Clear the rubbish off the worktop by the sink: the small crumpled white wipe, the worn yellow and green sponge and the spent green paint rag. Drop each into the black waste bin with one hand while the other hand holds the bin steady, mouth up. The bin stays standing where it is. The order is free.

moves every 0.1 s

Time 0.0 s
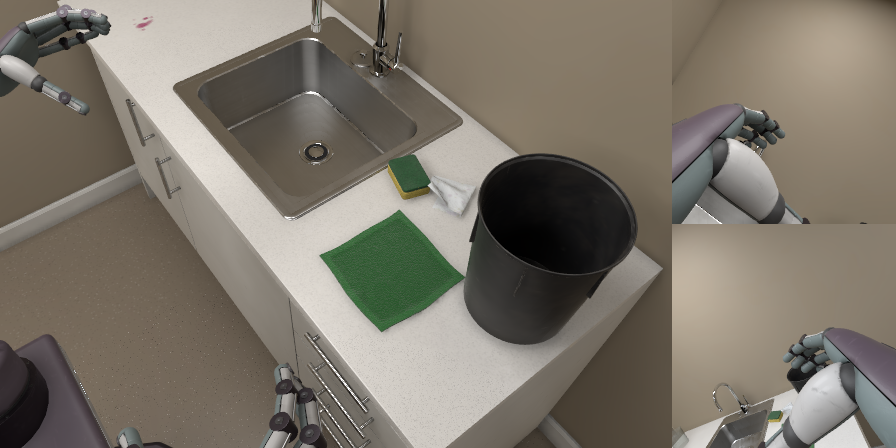C554 R475618289485532594594475524114t515476637i521609641m504609641r487610636l472611618e387655199 L414638422598518496489542410114t515524637i521391641m504391641r487390636l472389618e333621318

R500500501 L500500501
hold
Ri501500500r500488501l500497502
Ri502500500m501500500r501451491l498472508
Ri502500500m502500500r502430464l501433494
Rm502500500r503443438l505426459
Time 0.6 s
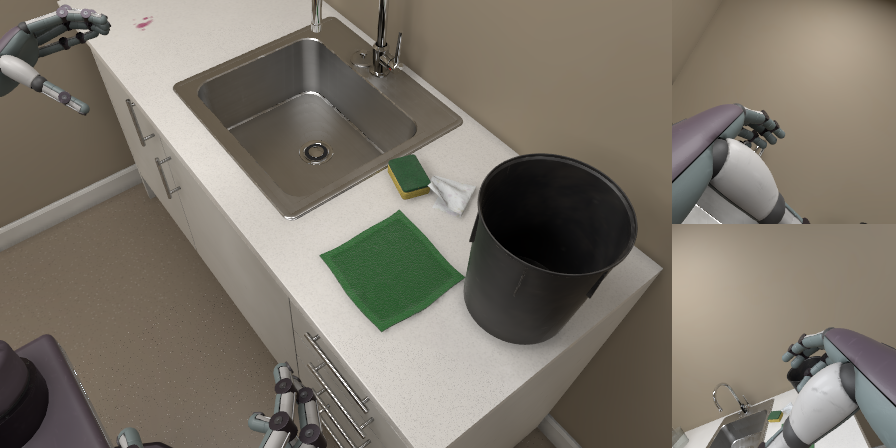C554 R475618289485532594594475524114t515476637i523609641m505609641r488572632l470590625e387656199 L414637422598518496489543410114t515524637i521391641m504391641r487390636l472389618e333621318

Ri501500500r502474453l506459441
Rl504490458
Rr501500492l502501484
Rr500501494l501501494
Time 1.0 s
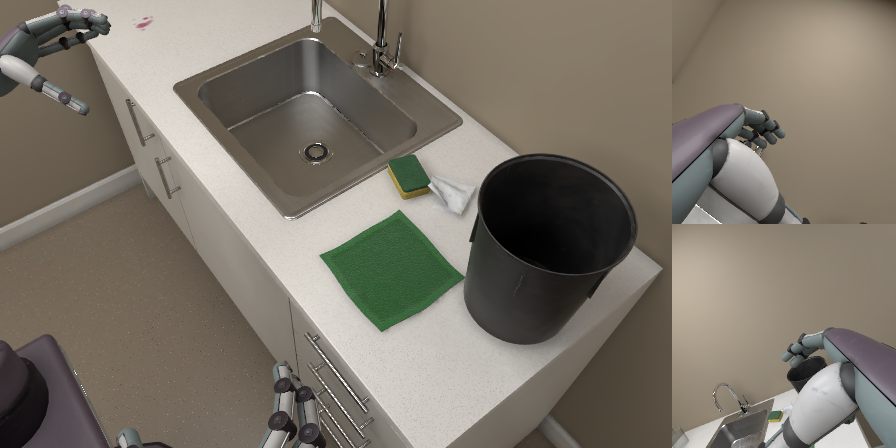C554 R475618289485532594594475524114t515475637i524609641m506609641r491531575l477530567e387656199 L414637422598518496489543410114t515524637i521391641m504391641r487390636l472389618e333621318

Lm500502500
Li498500500m500520499r500512501l500503502
Rl500500499 Li496500500m500552482r501549491l498528508
Li495500500m502564459r502570464l501567494
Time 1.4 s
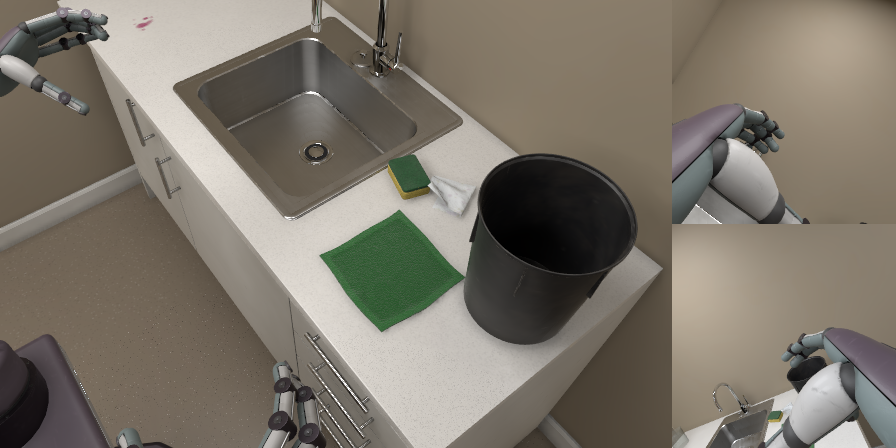C554 R475618289485532594594475524114t515475637i524609641m506609641r491532571l478532563e387656199 L414637422598518496489543410105t515524637i519391641m504419636r488412636l471399623e333621318

Li496500500m503546445r503557438l505574459
Lr502526453l506541441
Lr502504475l504510458
Lm500501495r501500491l502499484
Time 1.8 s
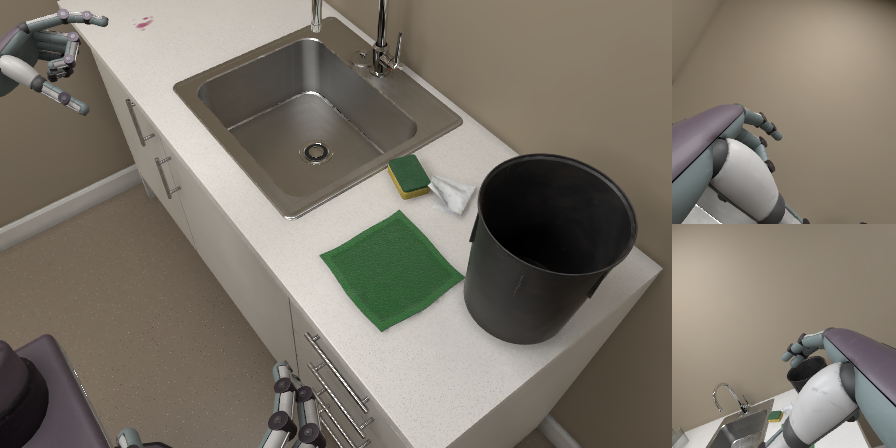C554 R475618289485532594594475524114t515475637i524609641m506609641r491532571l478532563e387656199 L414637422598518496489543410082t515525637i515391641m507464583r491469577l476470573e333621318

Rt500501501i500499500m500499500 Ll501499494
R505503508499501499500t500511502i500488500m500488500 L502502513498501501500r500500498
R512510518498502496500 L506504532496502503500
R520516530496503493500t500514501i500489500m500488500 L511506553493504506500l500500499
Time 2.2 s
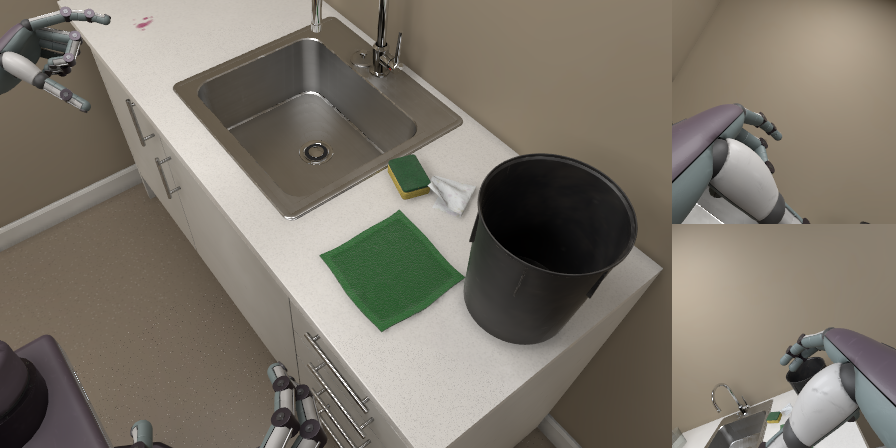C554 R476619291486533593594474523100t515485639i524599641m506599641r491532571l478532563e388655200 L415638425598519495488541410082t515525637i515391641m507465580r491468570l478468563e333620323

R525521538494504491500t500514500i500489500m500488500 L515509566491505508500
R527522541493504490500t500513500i500488500m500488500 L519511571490506509500
R528523541492505488500t500512500i500489500m500488500 L522514571489507511500
R528523540491505487500t500511500i500488500m500488500 L526515568488507512500
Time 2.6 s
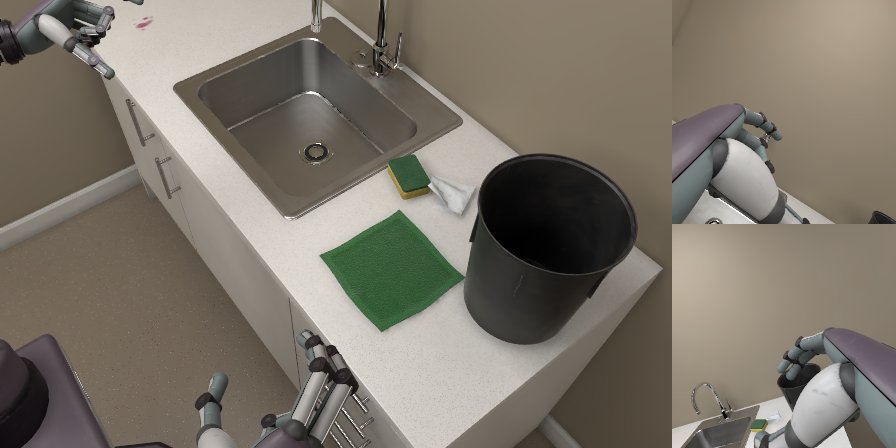C554 R485627303494541591591465522069t515501640i524585641m506585641r491532571l478532563e392648203 L421642446595528485477529407082t515525637i515391641m507465580r491468570l478468563e335615349

R528523540491506486500t500501500i500499500m500499500 L530517566488507513500
R528522540490506485500t500510500i499495499m500495499r500500498l500500498 L535520562488506513500
R528523540490506485500t500499500i500495500m500495500r501500500l500501500 L540523557489505514500
R528523539489505485500t500501500i500495500m500495500l500500501 L546526550490504514500
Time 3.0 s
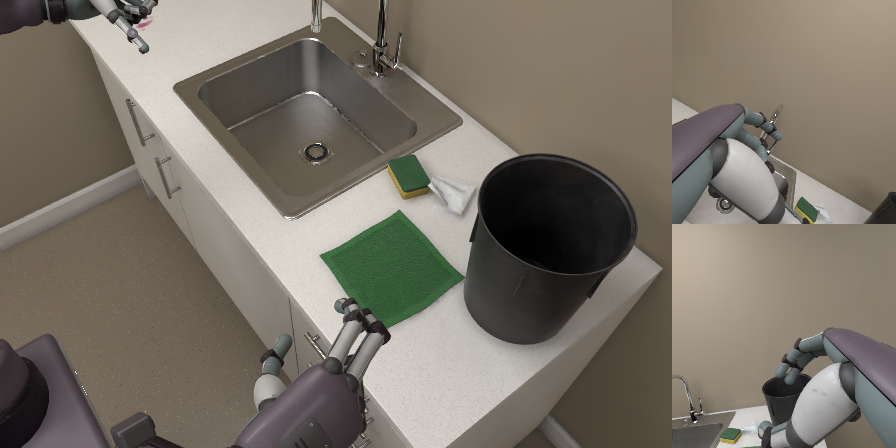C554 R496635316507551586586453521052t515510640i523577640m506577640r491532569l478532562e397639211 L432649466588539472465511407082t515525637i515391641m507465580r491468570l478468563e338618377

R528523539489504485500t500499500i500497500m500498500r500500501l500500501 L552528542492502514500
R529522539488503484500t500512499i500494499m500494498r500500498l500500499 L556531532493500514500
R530523539488502484500t501526496i499487497m500487496r500500496l500500497 L560532522495498514500
R530523538489501485500t500504500i500498500m500498500r500500499l500500499 L562534511496496513500
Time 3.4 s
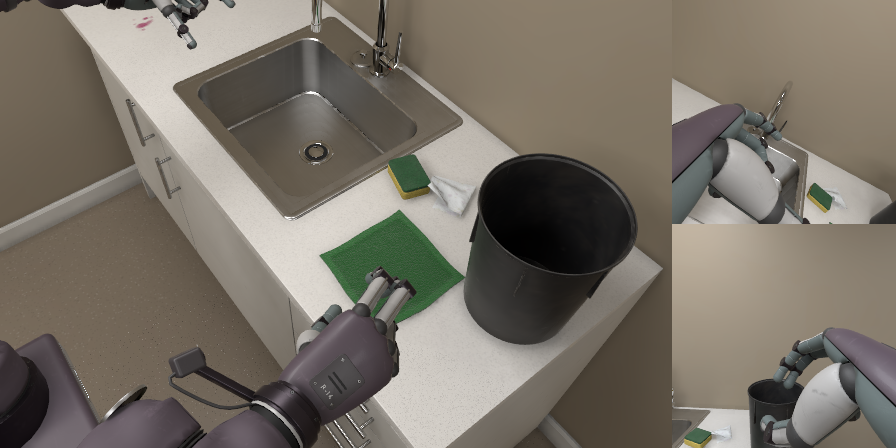C554 R505642328519559578578443524041t515515639i523571640m506571639r491532569l478532562e404628222 L446659478580549466462498407082t515525637i515391641m507465580r491468570l478468563e345627397

R530523537489500486500t500489501i501506501m500506502r500500502l500500501 L564534501498493512500
R531523536490499486500i501508502l500500502 L564535491500491511500
R531523536490497486500 L563534484502488509500
R530521533492497487500 L557532480503487507500e540495487
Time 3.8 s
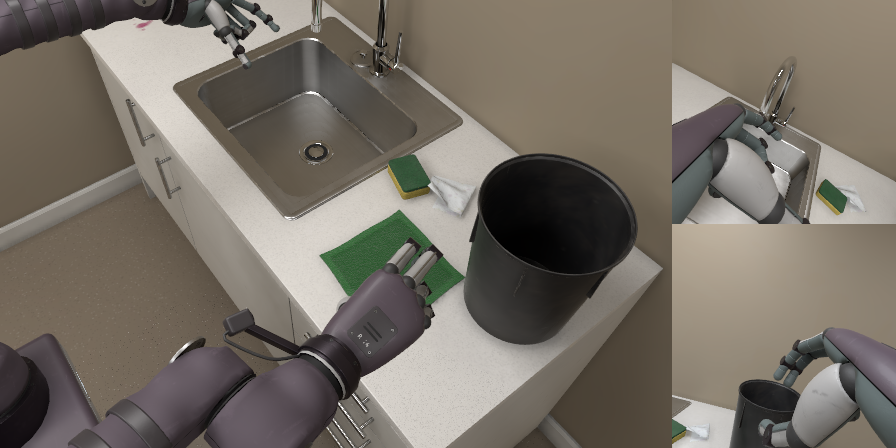C554 R518651341530566569567434534049t515510640i524574641m506574640r492532570l478532562e415621235 L469673479575560472472490405082t515525637i515391641m507465580r491468570l478468563e358630401

R527518529493496489500 L550527478503487505500
R524516525494496491500 L544524479503488504500
R522514523495496492500 L540523480503488503500
R522514521495497492500 L538523481503488503500
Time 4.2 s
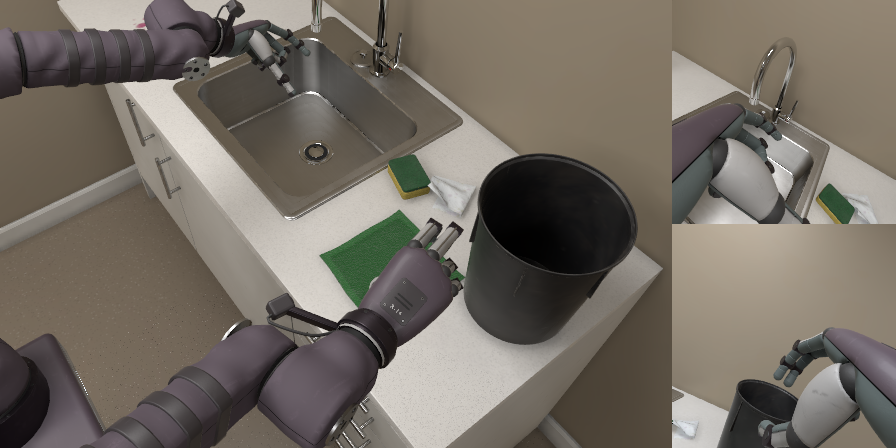C554 R527657350534568565557430543049t515510640i524574641m506574640r492532570l478532562e426619244 L485683473574565484486491401082t515525637i515391641m507465580r491468570l478468563e372628394

R523514521496497493500 L537523483503488502500
R527515521496496493500 L539525483504487502500
R533517522496495492500 L544530482504485502500
R539514515496495491500 L550535480505483501500
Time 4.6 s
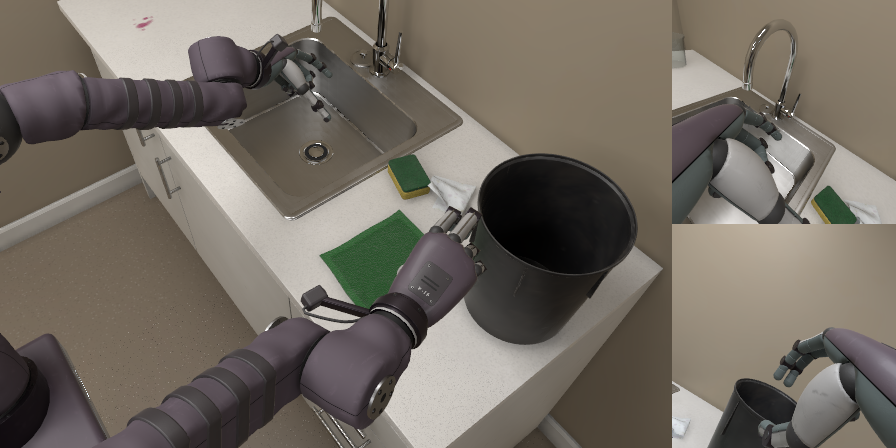C554 R535661357536568563551428548049t515510640i524574641m506574640r492532570l478532562e434619255 L497692469573568495498494400082t515525637i515391641m507465580r491468570l478468563e395630379

R542508502496495492500 L553538479505483501500
R542503487497495493500 L552543480504485500500
R541501476497496494500 L549547481503487500500
R537508479498497495500 L543551485502491500500
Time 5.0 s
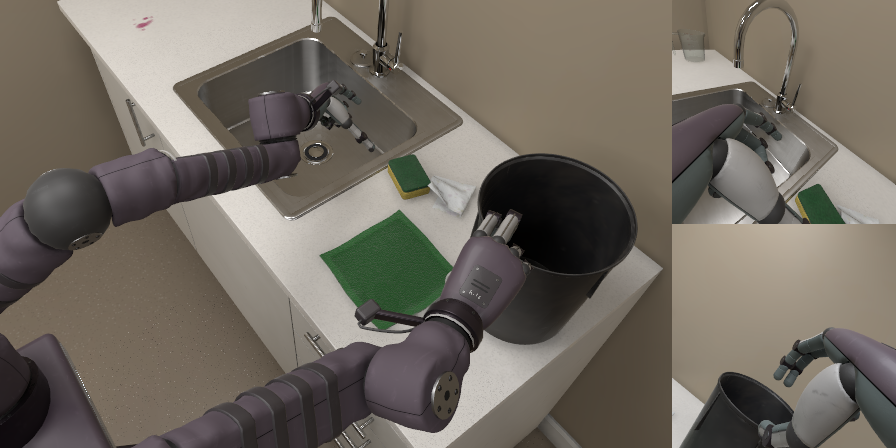C554 R551665356539568562540427555049t515510640i524574641m506574640r492532570l478532562e443621262 L516707462572568512518499402082t515525637i515391641m507465580r491468570l478468563e421648361

R532517490499498497500 L537552489
R525523502 L528549494501497500500
R518523510 L519543498
R511518509 L511531499
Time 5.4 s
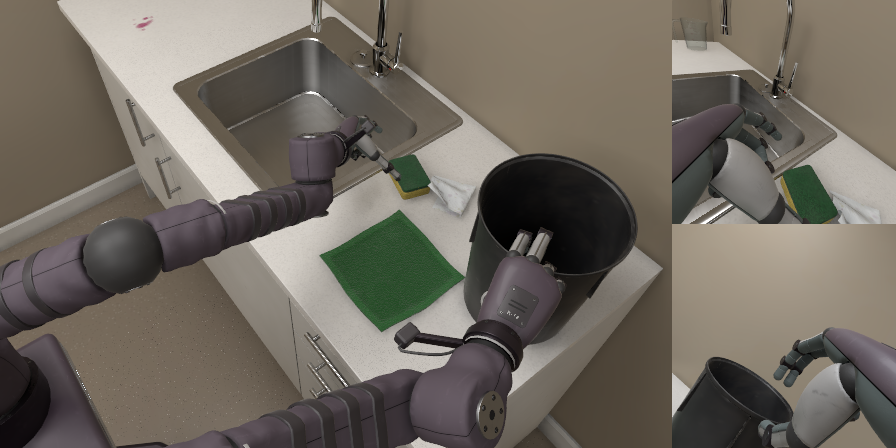C554 R561671354539568562538427556049t515510640i524574641m506574640r492532570l478532562e451624268 L527724459571568517523500403082t515525637i515391641m507465580r491468570l478468563e431665358

R504510506 L504517499
hold
hold
R498499501
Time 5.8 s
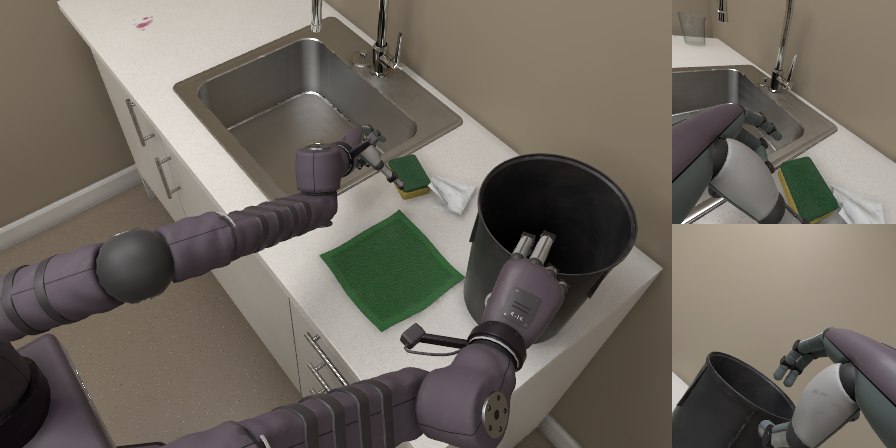C554 R563674355540568562538426556049t515510640i524574641m506574640r492532570l478532562e453625270 L529728459571568517523500403082t515525637i515391641m507465580r491468570l478468563e433669357

L499500501
hold
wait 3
R498498500 L498498500
R497497500 L497497500
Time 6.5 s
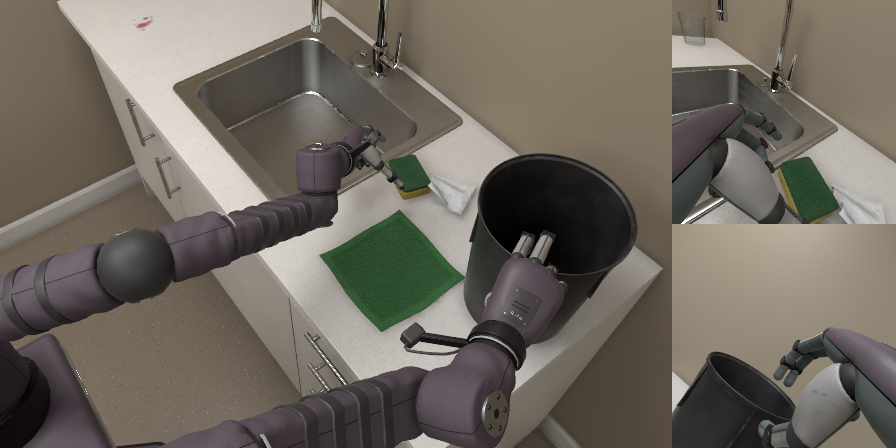C554 R563674356540568562538426556049t515510640i524574641m506574640r492532570l478532562e453625270 L529728459571568517523500403082t515525637i515391641m507465580r491468570l478468563e433669358

hold
hold
L498499500
hold
hold
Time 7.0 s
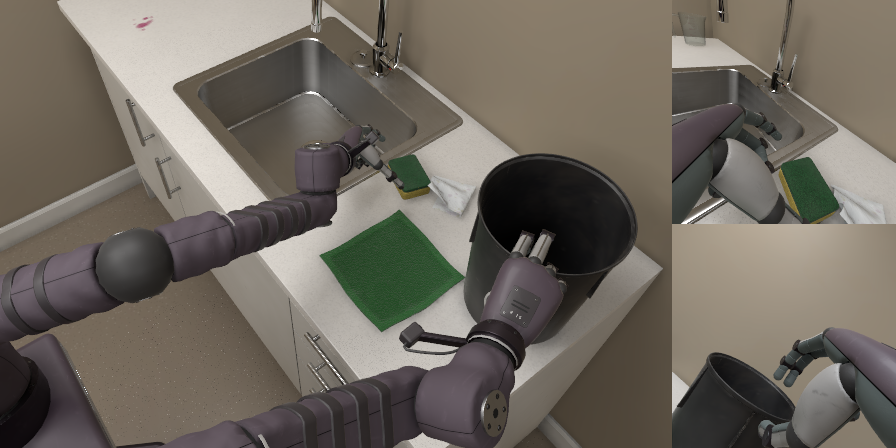C554 R562674356540568562538426556049t515510640i524574641m506574640r492532570l478532562e453625269 L529728459571568517523500403082t515525637i515391641m507465580r491468570l478468563e433669357

R510505508500496500500 L510509505500499500500e503513513
R521512515500493500500 L520519509500498499500e506525523
R528521519500490500500 L526529512e509538529
R526525518500489500500 L524532511500498499500
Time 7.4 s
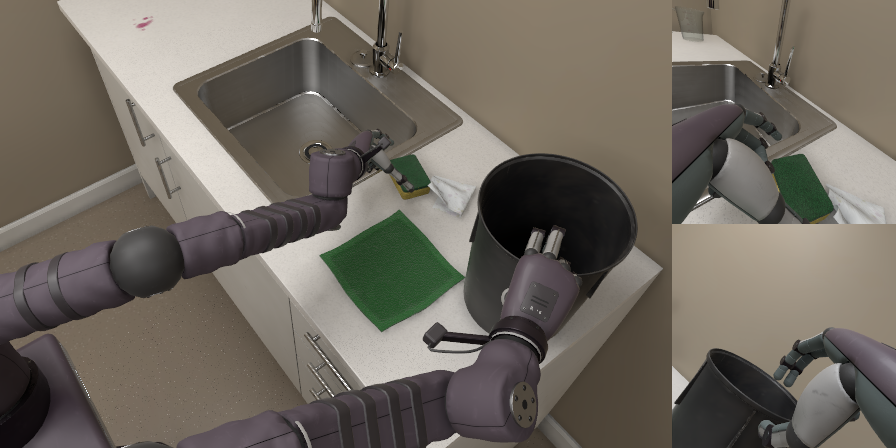C554 R568677359536568564534427559049t515510640i524574641m506574640r492532570l478532562e460630274 L534733461571568518525500403082t515525637i515391641m507465580r491468570l478468563e435675363

R518525513500490500500 L517530507
R511523508500492500500 L511527504
R505520505 L505523502
R502517504 L502519502
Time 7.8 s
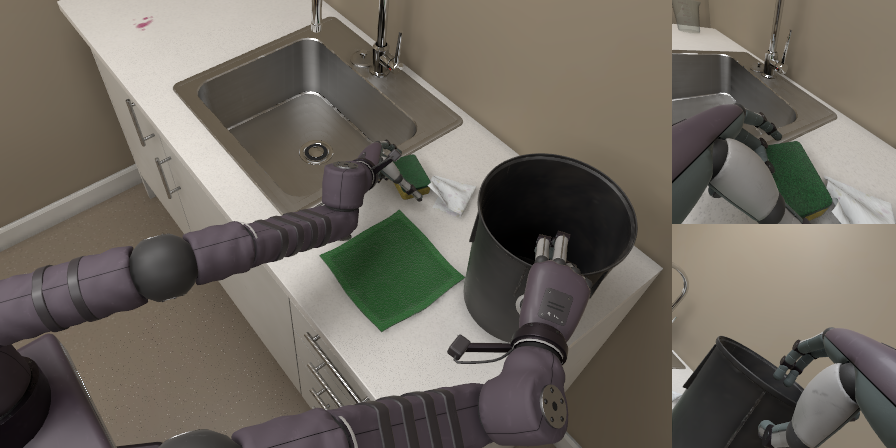C554 R573686363529568567528427562049t515510640i524574641m506574640r492532570l478532562e469638279 L539744463571568519526500403082t515525637i515391641m507465580r491468570l478468563e437686368

R500511502 L500512501
hold
L498501500
hold
hold
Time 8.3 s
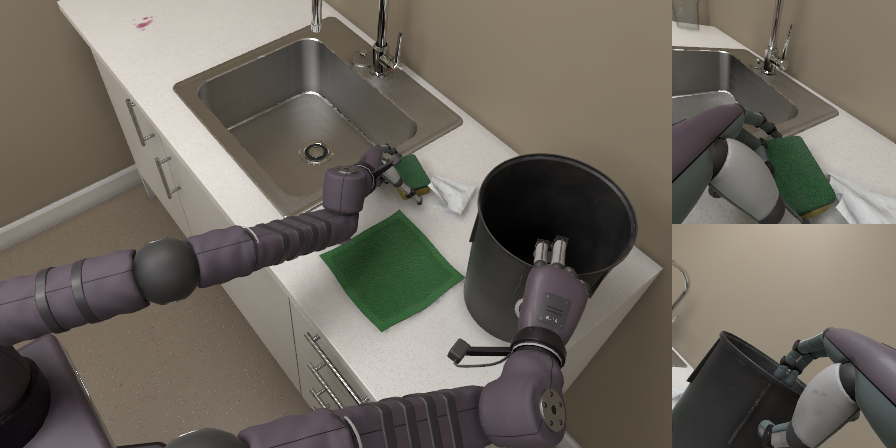C554 R573689363529568568528427562049t515510640i524574641m506574640r492532570l478532562e470639280 L540746463571568519525500403082t515525637i515391641m507465580r491468570l478468563e437689368

Lt500490502i500512500
Lt500489502
Lt500485502i500511500
Li500512500
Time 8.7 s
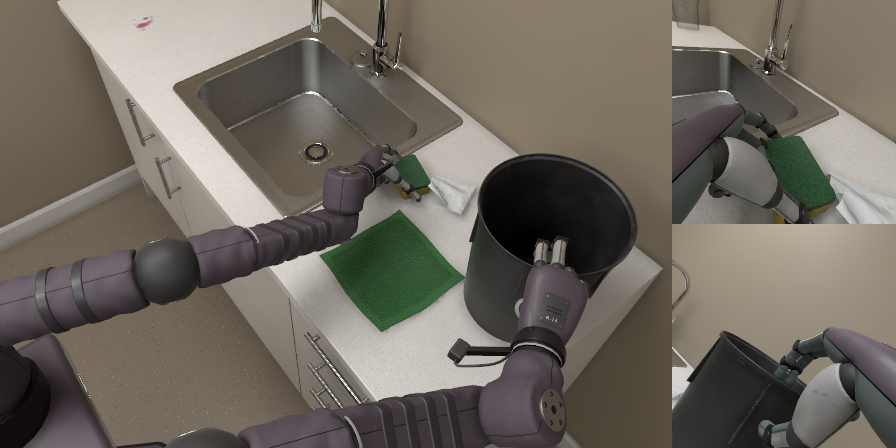C554 R573689363529568568528427562049t515510640i524574641m506574640r492532570l478532562e470639280 L540746463571568519525500403069t515517639i515401640m507465580r491468570l478468563e437689368

Li500512500
Li500512500
Lt500494498i500505500
Lt500491500i500505500
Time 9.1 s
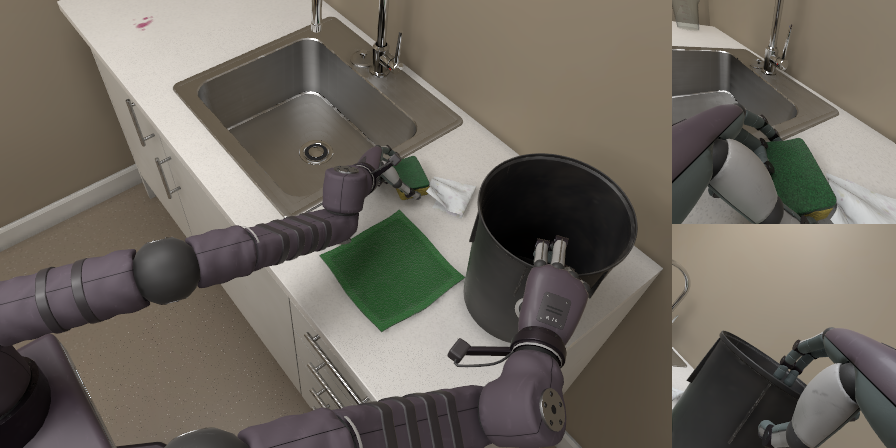C554 R574689363529568568528427562049t515510640i524574641m506574640r492532570l478532562e470639280 L540746463571568519525500403055t515508640i515410641m507465579r491468570l478468563e437689368

Lt500496500i500501500
Lt500498500
Lt500495501i500505500r500500499
Lt499491501i500510500m500500497r500500497l500499497
Lt500488501i501513500m500500496r500500496
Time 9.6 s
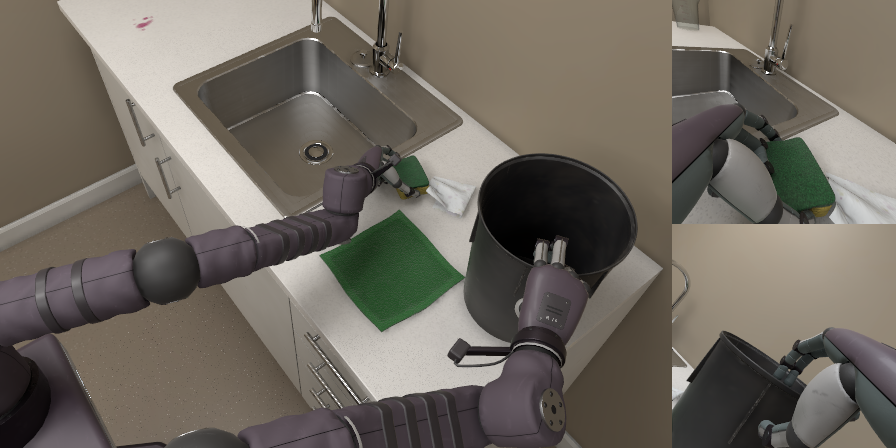C554 R574689363529568568528427562049t515510640i524574641m506574640r492532570l478532562e470639280 L540746463571568519525500403049t515503640i515412641m507465577r491468568l478468561e437689368

Lm500500496r500500496l500500497
L499495500t500490500i500511499m500500496r500499496l500499497
L499488500t500490500m500500496r500499496l500499497
L499478500t500490500i500510499m500500496r500499497l500499497
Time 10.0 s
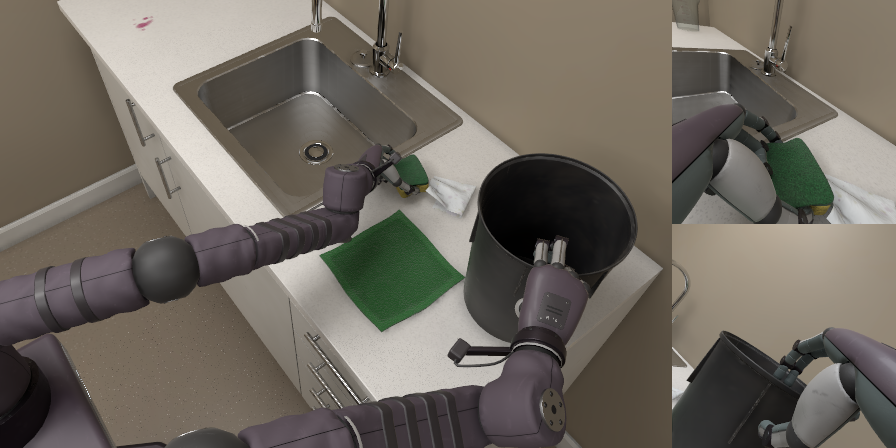C554 R574689363529568568528427562049t515510640i524574641m506574640r492532570l478532562e470639280 L540744464571568519525500403043t515498640i515417641m507465572r491467563l478467557e437688368

L498471500m500500496r500499497l500499497
L498465500t500493499i500507499m500500496r500499497l500499497
L498459500t500495499i500505499m500499497r500499498
L498463500t500497500i500504500m500499499r500499500
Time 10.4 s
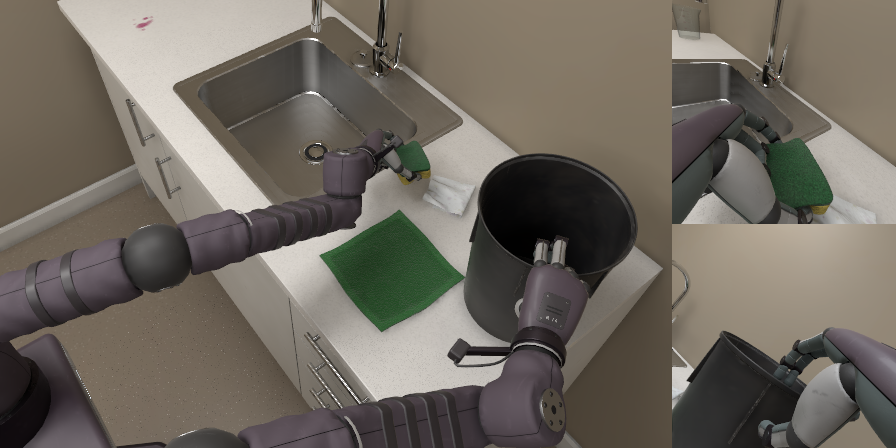C554 R573689363529568568528427562049t515510640i524574641m506574640r492532570l478532562e470639280 L540733464571568519526500403043t515498639i515417640m507464568r491466560l478466554e435681369

L498476500t500497500i500503500m500499502r500500502l500500502
L498489500i500503500m500500504r500501503l500501503
Lt500497500m500501505r500501504l500501503
Li500504499m500501504l500501503
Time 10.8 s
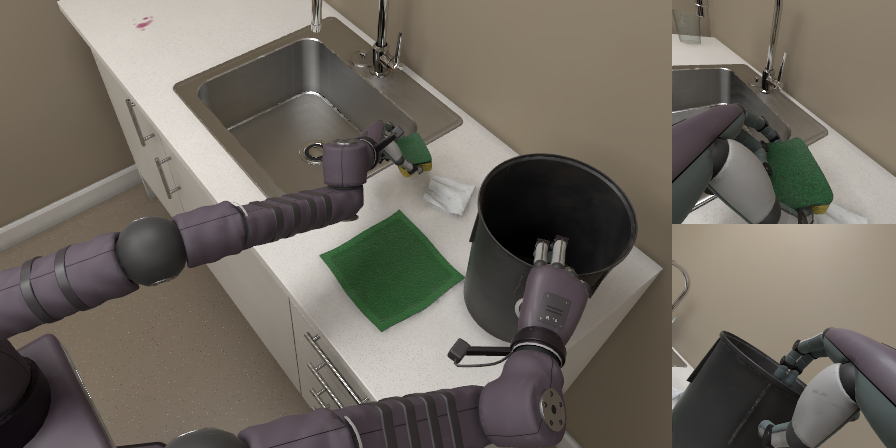C554 R574689363529568568528427562049t515510640i524574641m506574640r492532570l478532562e470639280 L540729464571568519525500403045t515500639i515415641m507464572r491466563l478467556e434678369

Lm500501504r500501503l500501503
Rt500505500i500495500m500495500 L499496499t500494500i500507499m500500502
L501480494501502500500t500492500i500509499m500500499r500500499l500500499
Ri500494500m500495500 L504461489503505499500i501510500m500500497r500499497l500499497
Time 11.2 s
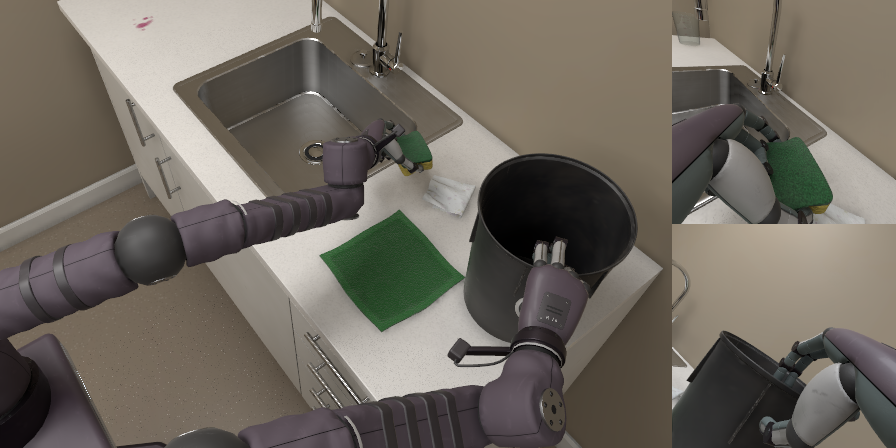C554 R574689363529568567528427562041t515514640i524570641m506570640r492532570l478532562e470639280 L540726463571568518524501403044t515499639i514415640m507465574r491467565l478467558e434677369

Rt500503500i500494500m500495500 L507444484505508499500i501508500m500500496r500499497
Rt499503500i500494500m500495500 L508437482507510499500t500495501i500506500m500499497r500499498l500499498
Rt499503500i500494500m500495500 L510435479508512499500t500496501i500504500m500499499
Rt500504500i500494500m500495500 L511436477509514498500i500503500m500500501r500500501l500500501
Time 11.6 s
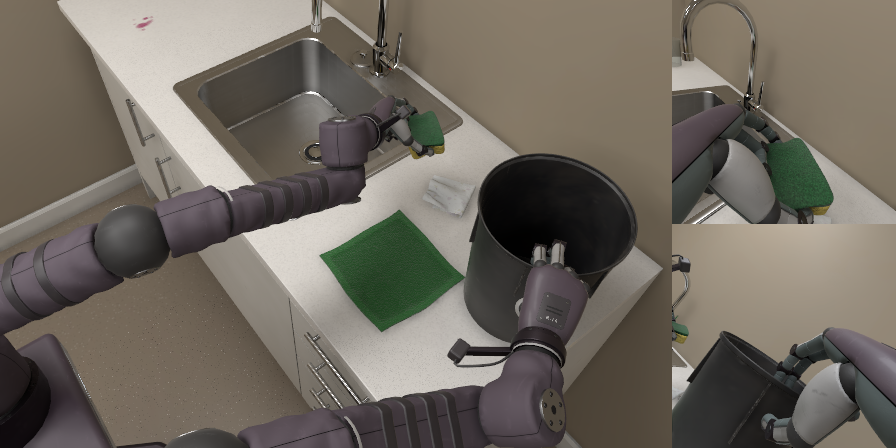C554 R573689363529568568528427562030t515517640i524562641m506563640r492532570l478532562e470639280 L544705456574566515513508401046t515500640i515416641m507464571r491466562l478466556e431667366

Rt500504500i500494500m500496500 L513437475510515498500t500496500m500500503r500501502l500501502
Rt500504500i500499499m500495500 L514438473510516497500m500500503r500501503l500501502
Rt500504500m500495500 L516440470511517497500t501492500i501508499r500500501
Rt500505500m500495500 L518443467511517497500t501489500i501511499m500500498r500499498l500499498
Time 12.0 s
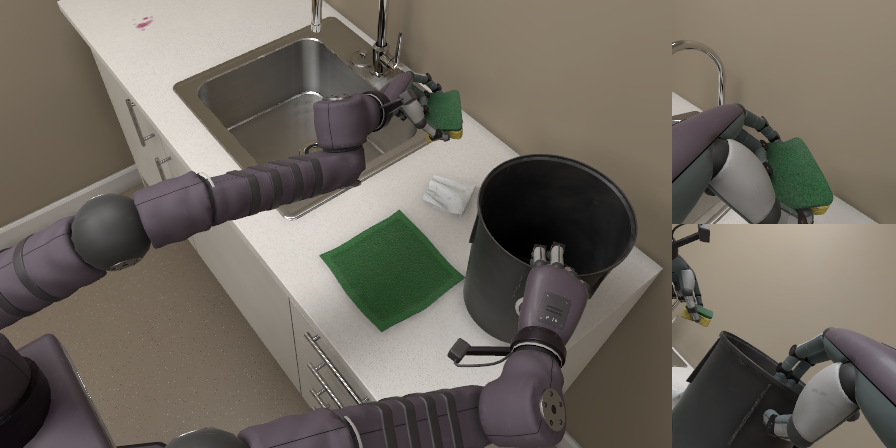C554 R574689363529568567528427562021t515523640i524560640m506557641r492532570l478532562e470639280 L549685447578562508495520402045t515500640i515415641m507464574r491466564l478467558e427658363

Rt500505500m500495500 L520447462511518497500t501488500i501512499m500500496r500499497l500499497
Rt500505500m500501500 L523452458511517497500t500492500i500509499r500499497
Rt500505500 L526460454511517497500t500495500i500505499m500499497r500499497l500499498
Rt500505500 L529469449511516498500t500497500i500503499m500499499r500500499l500500499
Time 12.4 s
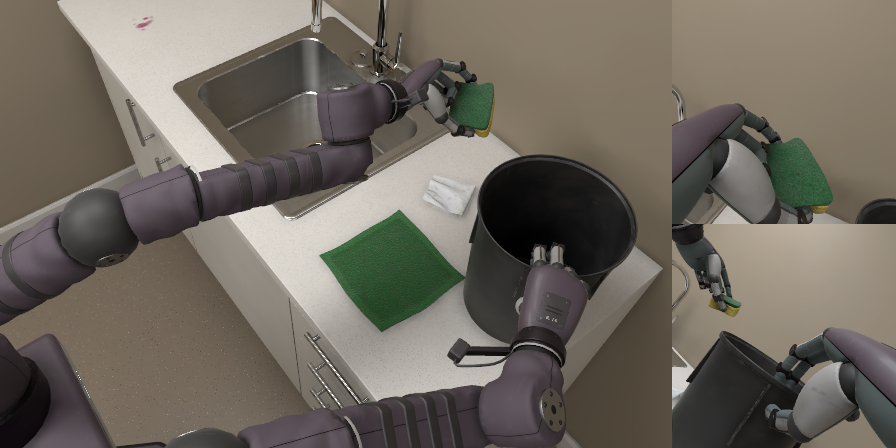C554 R573689363529568567528427562015t515529640i524560640m506558641r492532570l478532562e470639280 L558670432581559501477533408043t515498639i515417640m507463569r491465560l478466554e425654362

Rt500504500 L531480446510515498500t500497500i500503500m500500501r500501501l500500501
Rt500504500 L533490443509514498500t500497500i500503500m500501503r500501503l500501503
Rt500504500 L534498442508513498500m500501504r500501504l500501503e513520493
Rt500504500 L534503442507511498500t500497500i500504500m500501504l500501503e515526494
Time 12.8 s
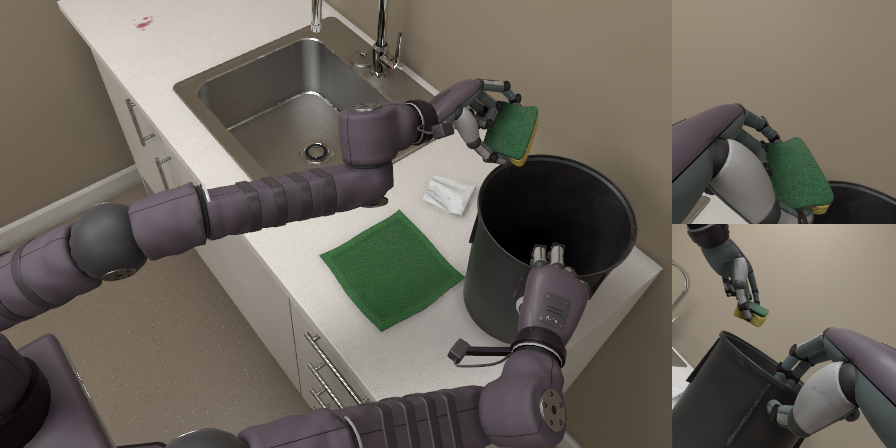C554 R574689363529568567528427562010t515534640i524560640m506558641r492532570l478532562e470639280 L569667412581558494464542417045t515500639i515415641m507464573r491466564l478467557e428658360

Rt500504500 L532509445505509498500i500504500m500500503r500501503
Rt500499500m500499500 L528514449503506498500i500505500m500500502l500501502
Rt500503499i499498500m500497499r500500498l500500499 L522519459t500493500i500509499
Rr500500496l500500497 L516521469t500490500i501511499m500500497r500499497l500499498
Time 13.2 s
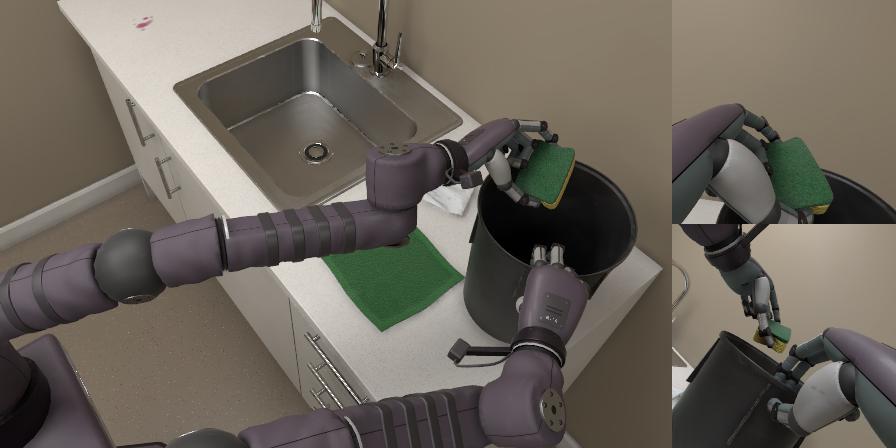C554 R574689363529568567528427562007t515536639i524559640m506557640r492532569l478532562e470639280 L579672396582557491459546421045t515499639i515415641m507465575r491467566l478468559e433668357

Rt500504499 L508516482i501512499m500500496l500499497
Ri500498500m500498499r500500496l500501497 L502509491t500492500i500508499m500500496r500499497l500499497
Rr500501497l500501497 Lt500495500i500505499m500499497r500499497l500499497
Rr500501497l500501497 Lt500496501i500503500m500499499r500499499l500499499
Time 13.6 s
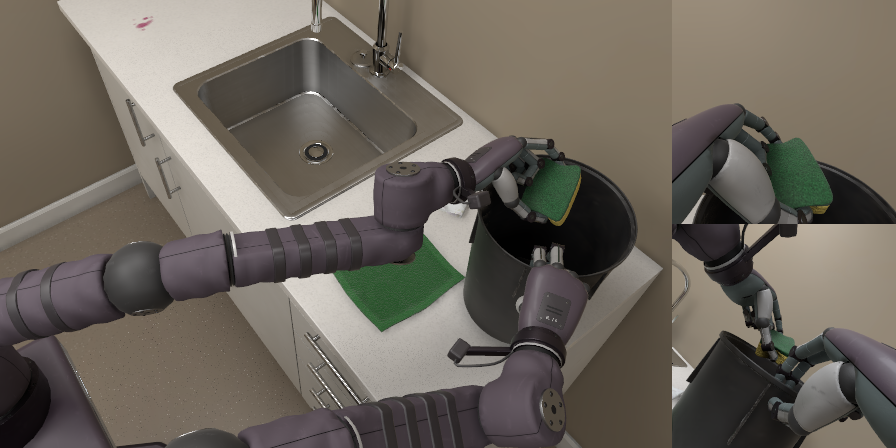C554 R573689363529568567528427562006t515537639i523558640m506556640r492533564l478533557e470639280 L581675393582557491459546421043t515498639i515417640m507464570r491466561l478466555e435673355

Rt500504499m500498499l500501497 Lt500497501m500500501r500500501l500500501
Rr499501498 Lt500497500i500503500m500501503r500501503l500501502
Lm500501504r500501503l500501503
Rr500501499 Lt500496500i500503500r500501503
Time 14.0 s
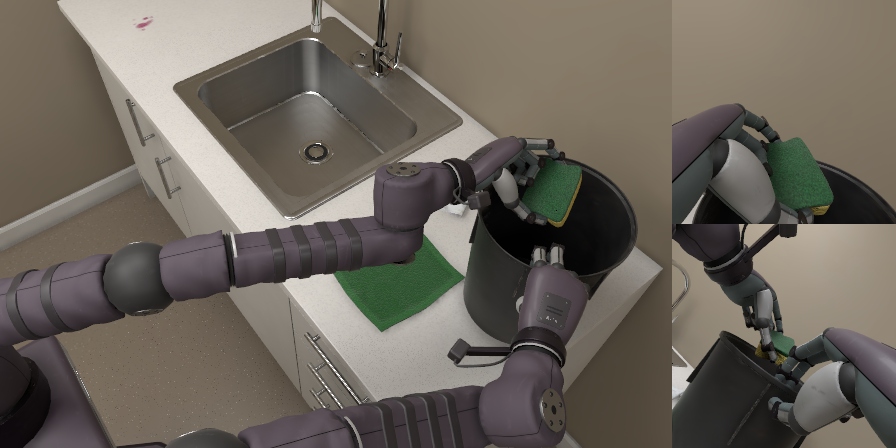C554 R574689363529568567528427562005t515537639i524558640m506556640r491534562l478534555e470639280 L581675393582557491459546421046t515500639i515415641m507465574r491466565l478467558e435673355

L496499501m500500503l500501502
Lt501493500i501507499m500500501
L496499501t501489500i501512498m500499498r500499498l500500499
Lt501487500i501514498m500500496r500499497l500499497
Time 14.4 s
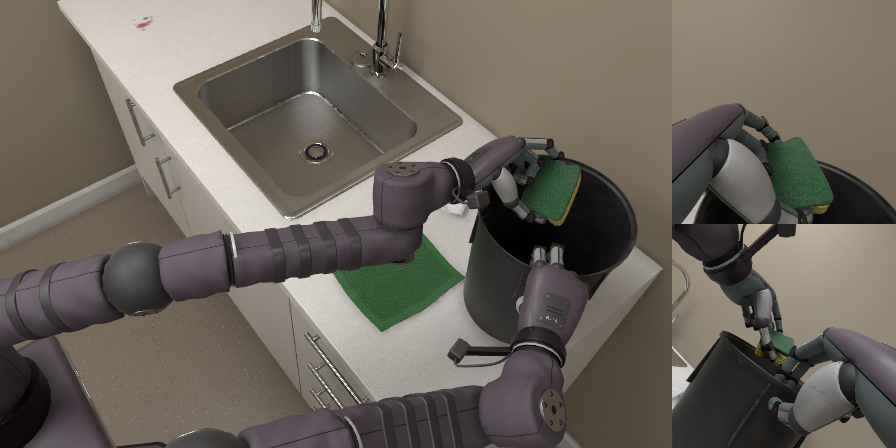C554 R573689363529568567528427562005t515537639i524558640m506556640r491534561l478534555e470639280 L581675393582557491459546421044t515499639i515416640m507465574r491467565l478468559e435672354

Lt500490500i500510499m500500496r500499497
Lt500494500i500506500m500500496r500499497l500499497
Lt500496500i500504500m500499497r500499497
Lt500499501i500502500m500499499r500500499
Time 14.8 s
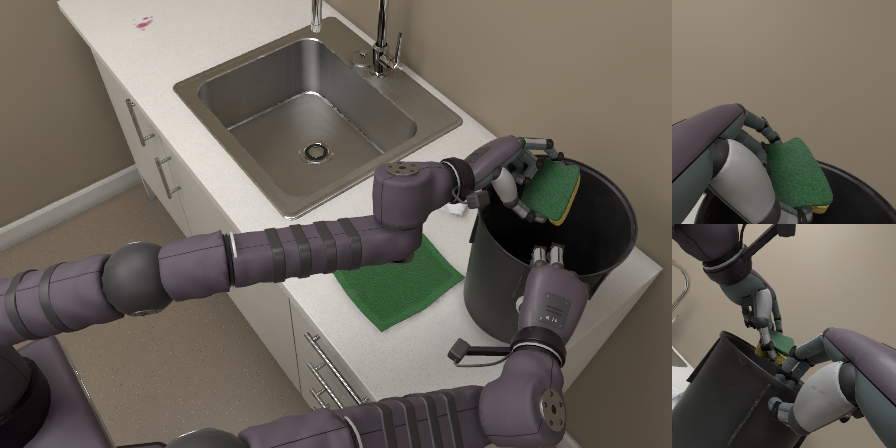C554 R573689363529568567528427562005t515537639i524558640m506556640r491534561l478534555e470639280 L581675393582557491459546421042t515498639i515417641m507464569r491465561l478466555e435672354

L497498500t500508502i500492501m500501504r500502503l500501503
L497497500t500518500i500482500m500500508r500501507l500501506
Lt500518499i500482500m500500508r500501507l500501506
L496497500t500514497i500486499m500500507r500501506l500501505
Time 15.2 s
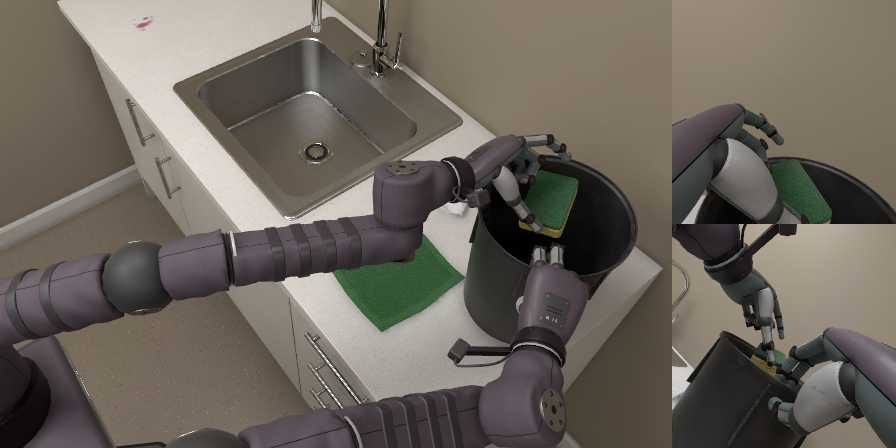C554 R573689363529568567528427562005t515537639i524558640m506556640r491534561l478534555e470639280 L581675393582557491459546421073t515519639i515397641m507464577r491467568l478467561e435672355

L496497500t500506498i500495499
L497495500t500501500
L497494500
L492490502500501501500
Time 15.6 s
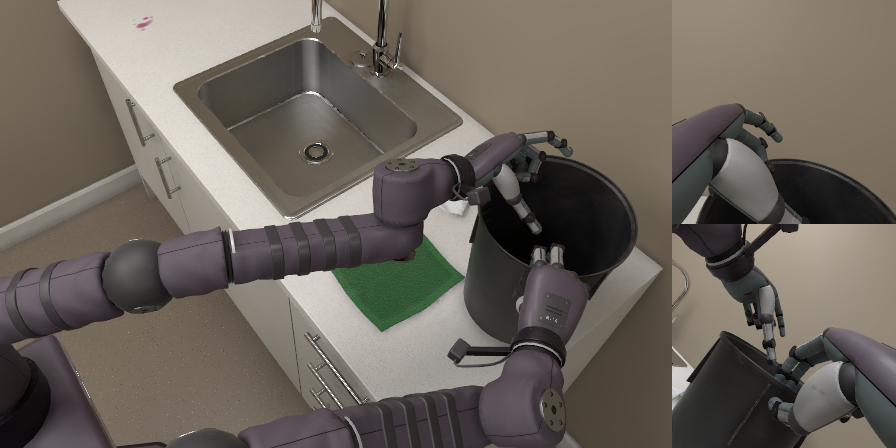C554 R574689363529568567528427562005t515537639i524558641m506556640r491534561l478534555e470639280 L581673393582557491459546421077t515522638i515394640m507465580r491468570l478468563e435672355

L482482505499501501500
L468479509498502502500
L453481515496502503500
L441493521494503505500
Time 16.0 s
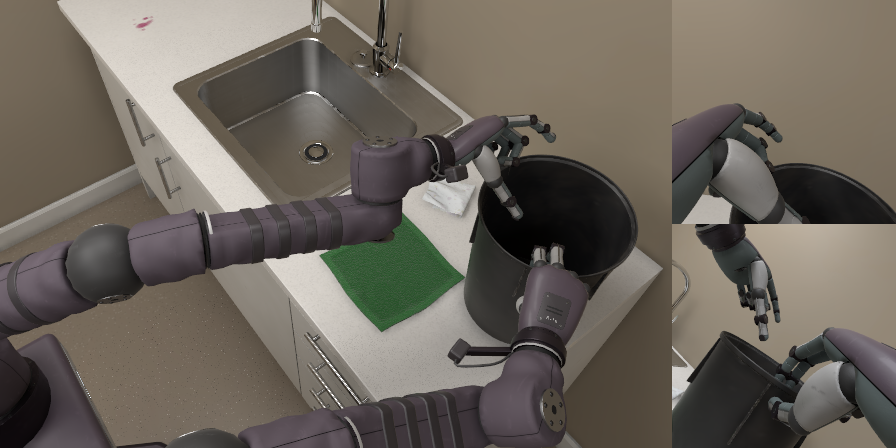C554 R573689363528568568528427562005t515537639i524558641m506556640r491534561l478534555e470639280 L571667396580559487456543421077t515521638i515394640m507465580r491468570l478468563e429659351

Ri500498499m500498500 L436506524493504506500
L436521523492505508500
L438532521491506509500
L440538519490506509500
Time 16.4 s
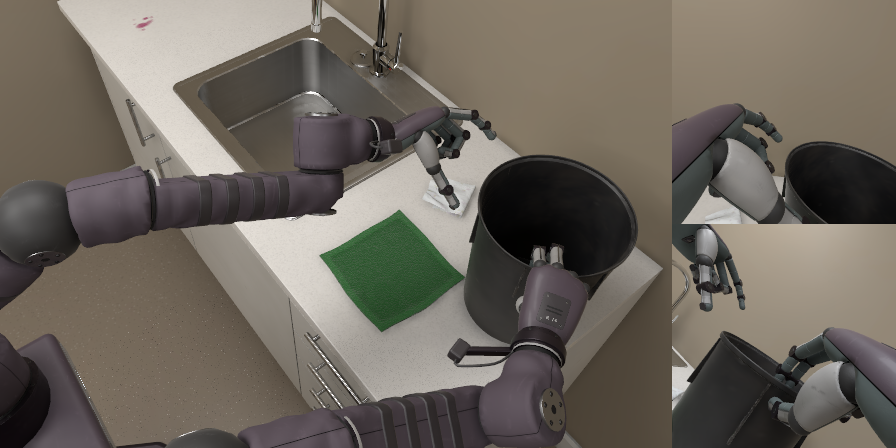C554 R573689363529568567528427562005t515537639i524558640m506555641r491534561l478534555e470639280 L550674404574563478449532420077t515521638i515394640m507465580r491468570l478468563e414640353

L442542516489507509500e460470539
L445545513490507509500e464478541
L448548511490507509500e467484543
L450550509490507508500e472490542
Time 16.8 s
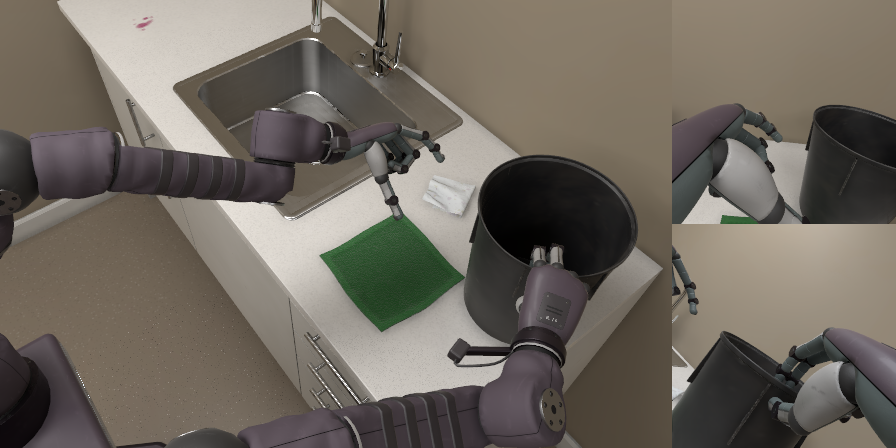C554 R573689363529568567528427562005t515537639i524558640m506555641r491534561l478534555e470639280 L532690408566567465441517421077t515521638i515394640m507465580r491468570l478468563e402631365

L452553509491506508500
L456557507491505508500
L461560505492505507500
L468561504494504505500
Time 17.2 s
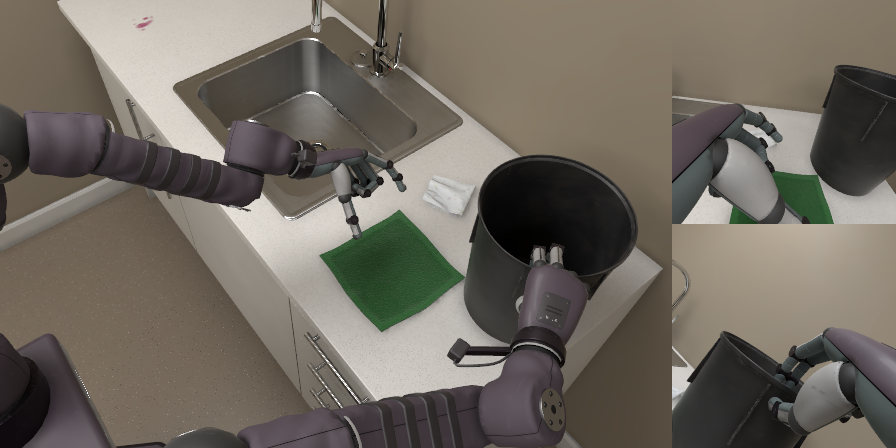C554 R573689363529568567528427562005t515537639i524558640m506555641r491534561l478534555e470639280 L518709410558568455435505424077t515521638i515394640m507465580r491468570l478468563e396630375

L475560502496503504500e516514508
L484555500e523517501
L491547500e525517498
L495534500e521515498
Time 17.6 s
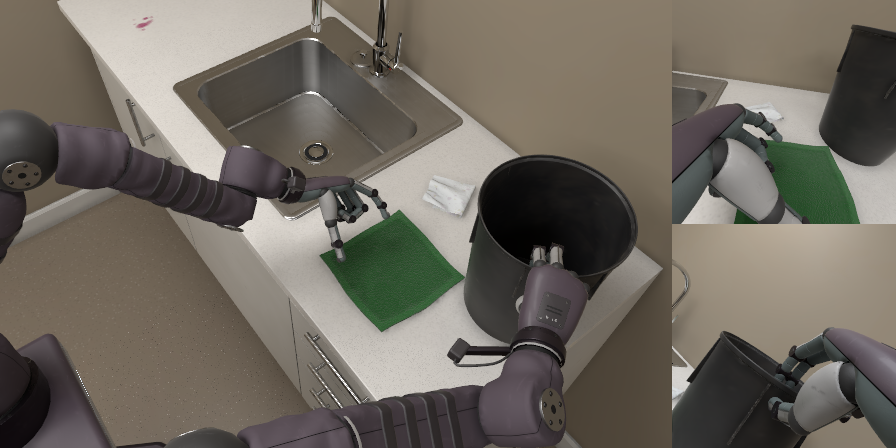C554 R573689363529568567528427562005t515537639i524558640m506555641r491534561l478534555e470639280 L513727410555568452434501425077t515521638i515394640m507465580r491468570l478468563e402634377

L497519500e513510499
L498507500500500500500e506505500
Le503502500
hold
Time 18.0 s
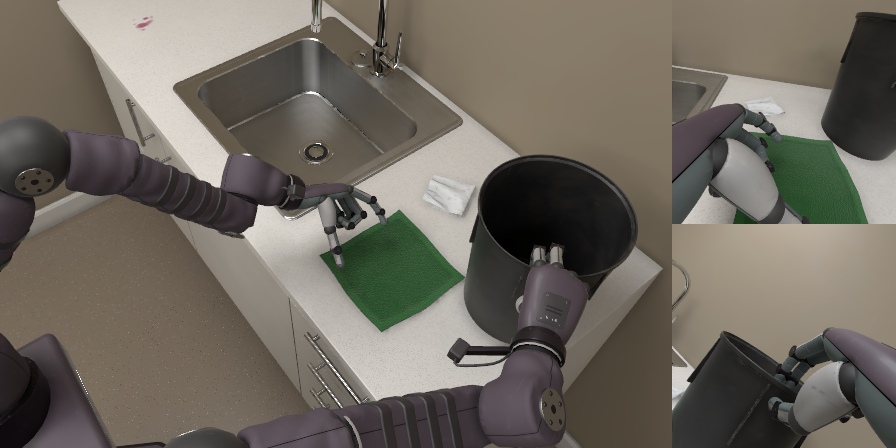C554 R573689363529568567528427562005t515537639i524558640m506555641r491534561l478534555e470639280 L513730410555568452434501425077t515521638i515394640m507465580r491468570l478468563e405636376

hold
Rt501504499m500498499
hold
L500499499
L501499499
hold
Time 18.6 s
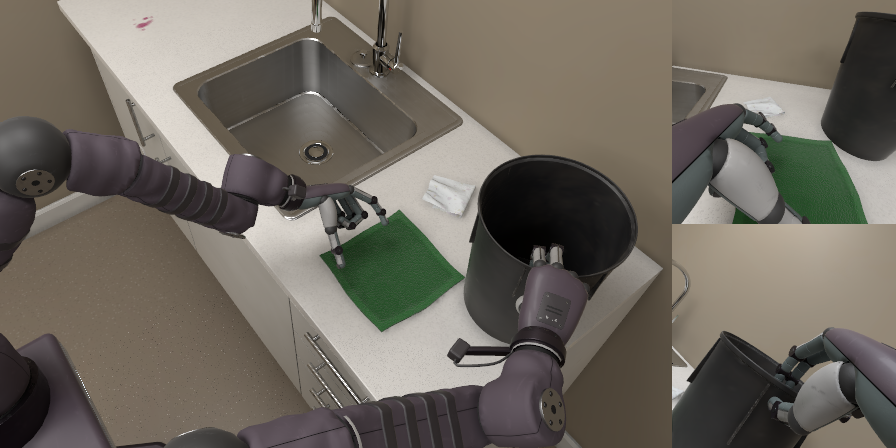C554 R573689363529568567528427562005t516537639i524558640m506555640r491534561l478534555e470639280 L513730410555568452434501425077t515521638i515394640m507465580r491468570l478468563e405636376

hold
hold
L506504499t500496501i500505500
L513510497499500500500t500485501i500513500
L519516496i501513501
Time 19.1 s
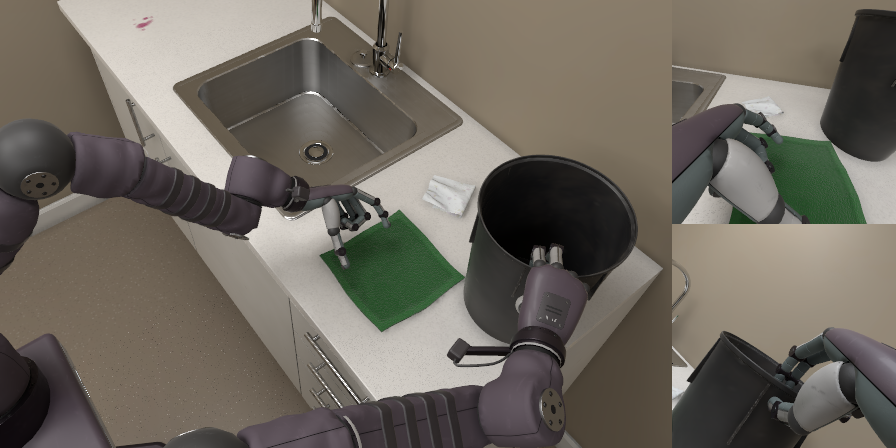C554 R573689363529568567528427562005t516537639i524558640m506555640r491534561l478534555e470639280 L515732410555568452433500425067t515515640i515401640m507465580r491468570l478468563e407638376

L521519496t500489500i501513501
L520521496t500489500i500512500
L518521496t500497501i500503500m500500499
L515520497t500482500i500516498m500500497r500500497l500500498
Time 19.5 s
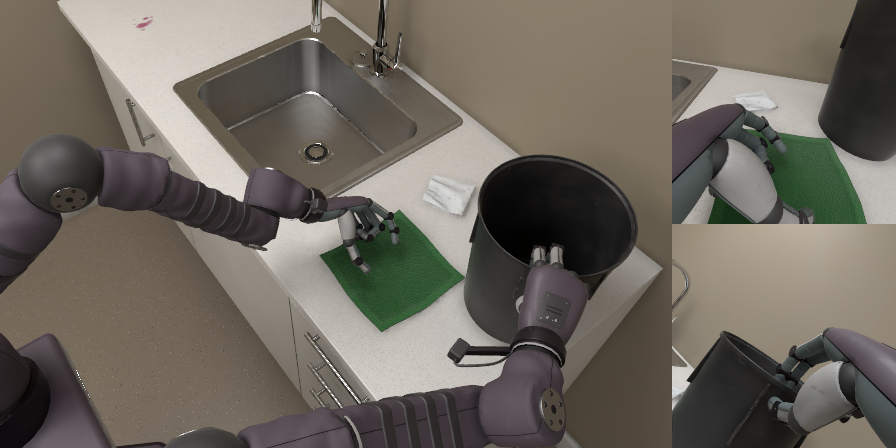C554 R573689363529568567528427562005t516537639i524558640m506555641r491534561l478534555e470639280 L522738408554568451433500425046t515501640i515416641m507465580r491468570l478468563e414644376

L512519498t500497500i500504500m500501500r500501500l500501500e518520496
L508518498t500500499m500500501r500500501l500500501e516518496
L506516499t500505499l500500501e513516497
L503514499e511513498
